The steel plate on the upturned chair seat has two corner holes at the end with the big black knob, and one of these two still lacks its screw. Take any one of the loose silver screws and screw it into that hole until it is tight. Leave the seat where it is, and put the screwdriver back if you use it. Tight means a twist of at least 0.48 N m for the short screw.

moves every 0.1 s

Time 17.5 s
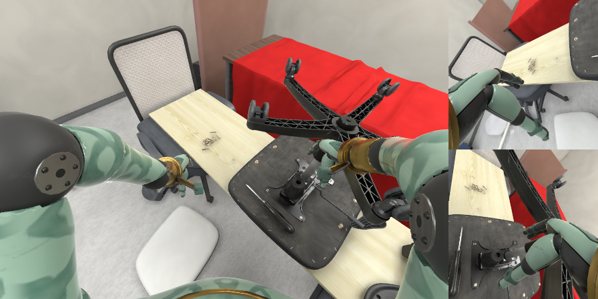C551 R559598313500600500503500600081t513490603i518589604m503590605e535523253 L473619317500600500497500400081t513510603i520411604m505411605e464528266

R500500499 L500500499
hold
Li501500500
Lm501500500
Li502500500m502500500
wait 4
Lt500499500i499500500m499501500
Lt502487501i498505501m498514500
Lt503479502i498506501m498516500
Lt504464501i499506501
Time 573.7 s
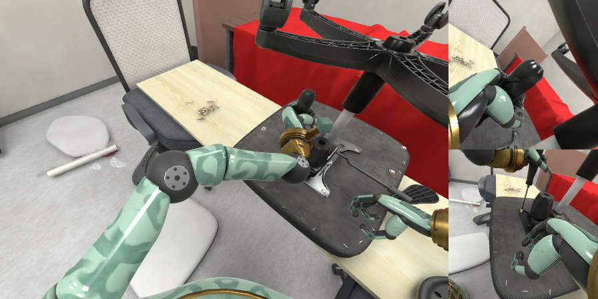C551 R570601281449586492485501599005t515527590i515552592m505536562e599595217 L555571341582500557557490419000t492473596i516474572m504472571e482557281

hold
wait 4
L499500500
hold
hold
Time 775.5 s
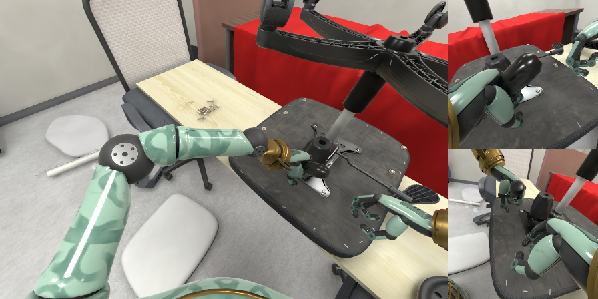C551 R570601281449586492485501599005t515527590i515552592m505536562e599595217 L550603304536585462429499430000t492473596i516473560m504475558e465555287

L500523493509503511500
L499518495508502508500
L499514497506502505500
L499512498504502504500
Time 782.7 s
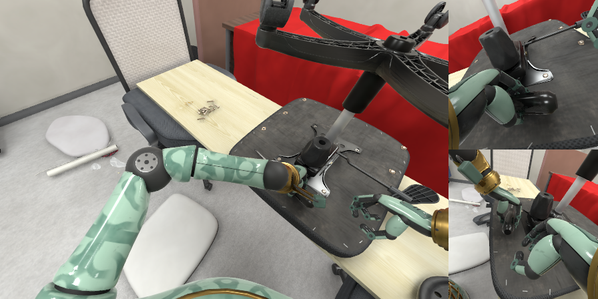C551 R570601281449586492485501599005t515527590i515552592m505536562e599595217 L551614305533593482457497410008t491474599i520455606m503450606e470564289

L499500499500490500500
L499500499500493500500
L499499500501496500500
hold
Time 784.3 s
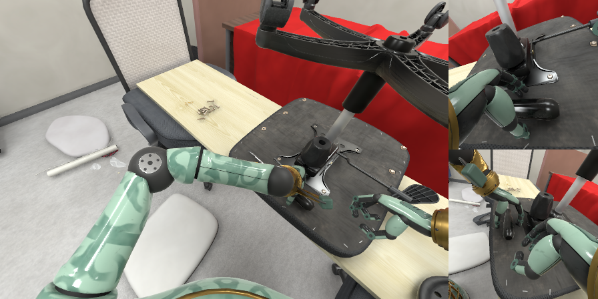C551 R570601281449586492485501599005t515527590i515552592m505536562e599595217 L551614305534593485466498406051t490497601i518433606m504433606e472563288

hold
Lt501499500
hold
Rt499495500i499504500 L499498499
R498498497t498488501i498513500 L499488499
R496496494t498484502i498518501 L497476499500501500500e497492499
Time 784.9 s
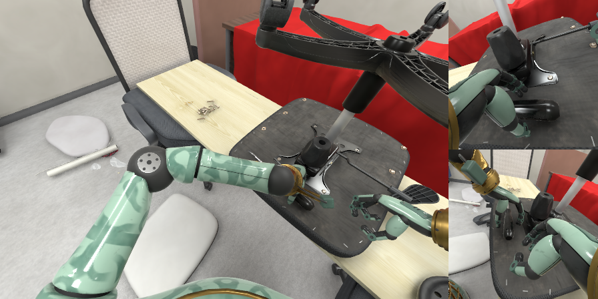C551 R570601281449586492485501599011t514523590i514557592m505536562e599595217 L551612305534593485466498406050t492496601i518433606m504433606e472562288

R494494492 L487468501500503500500e486489501
R493492490t499491501 L474467503500505500500e473485502
R493492490i500502500 L462473505500507500500e462490504
R493492490 L455480506500508500500e455496503
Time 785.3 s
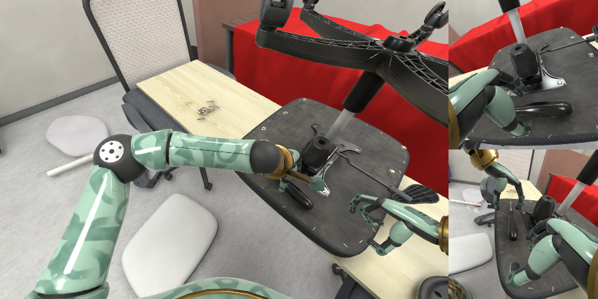C551 R568598277449586492485500599031t513510592i513571593m505536562e598596216 L543600306533593483460498408050t492496601i518433606m504433606e460556289

R493492490 L452483507500509500500e453500500
R494493490 L453484507500509500500e456503497
R495494491 L459487506499508500500
R496495493 L468491504499507501500
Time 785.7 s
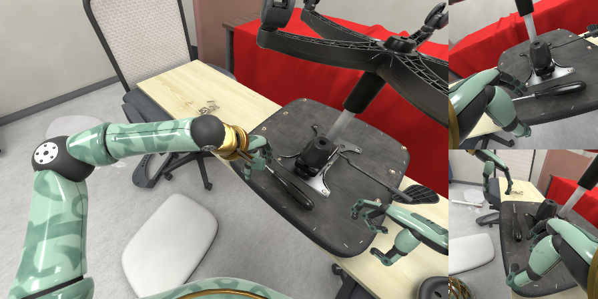C551 R566595273449586492485500599032t513508592i513570593m505536562e599596216 L522592309531593479448498415050t492496601i518433606m504433606e441557287

R497496495 L478494503500505501500
R498498496 L486495502
L492498500500501500500
R499499499
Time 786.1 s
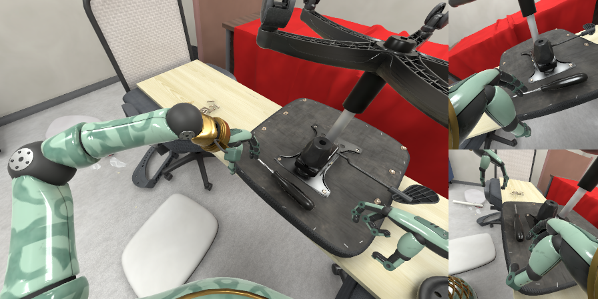C551 R565594272449586492485500599032t513508592i513570593m505536562e599597215 L515590311530593477444498417050t492496601i518433606m504433606e435557285

L499500499
hold
hold
hold
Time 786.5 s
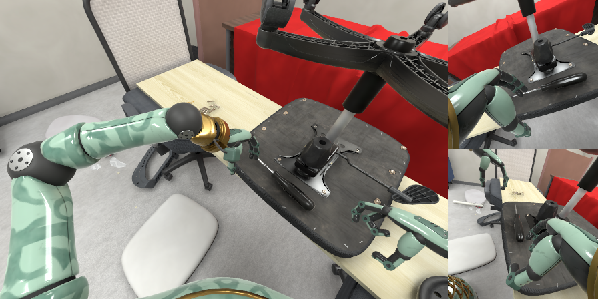C551 R565593272449586492485501599032t513508592i513570593m505536562e599596216 L515590310530593477444498418050t492496601i518433606m504433606e435557285

hold
hold
hold
hold
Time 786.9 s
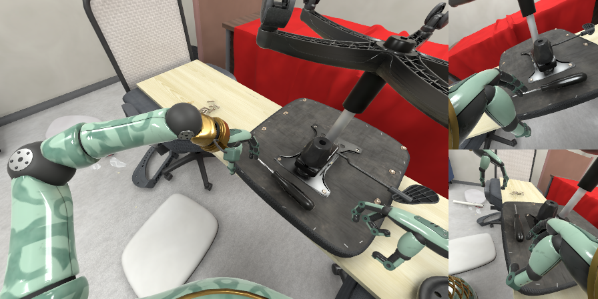C551 R565593272449586492485501599032t513508592i513570593m505536562e599596216 L515590310530593477444498417050t492496601i518433606m504433606e435557285

done
